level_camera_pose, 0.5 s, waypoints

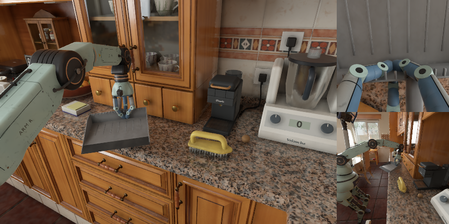R -204 441 824, 2 97 -23, -91 11 41, 0, tips 0 -7 145, 5 2 145, -8 5 146. Camera 1418, -2 46 89, 100 4 0
R449610456502597477409511541000t500500500i500500500m500500500

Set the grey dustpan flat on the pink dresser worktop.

R450610457510597479401511506031t500521486i470491477m533480469
